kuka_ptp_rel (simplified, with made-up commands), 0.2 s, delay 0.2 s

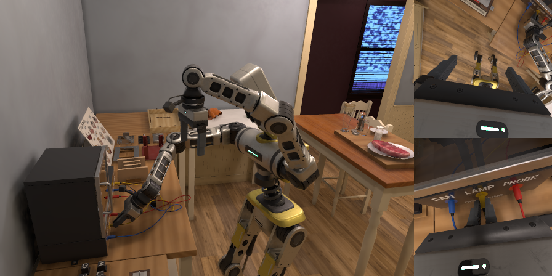R joints 83 22 -106 71 -139 59 87, 660 -161 49, 68 -18 -71, -26 -97 0, 11. L joints 148 8 -135 46 -30 111 -154, 460 144 492, 0 0 -100, 0 -100 0, 110. Torso joints 442. Base. Camera 825 921 858, -44 -82 -37, -89 46 3

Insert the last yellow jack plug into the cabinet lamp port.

R: PTP_REL {A1 -0.24, A2 -0.53, A3 -0.16, A4 -1.06, A5 -0.57, A6 -0.35, A7 -0.10}
R: GRIP(0.4)
L: PTP_REL {A1 -0.31, A2 -0.19, A3 -0.03, A4 -0.50, A5 -0.04, A6 0.14, A7 -0.17}
SET_base({forward -0.3, left 0.0, turn_left -0.01})
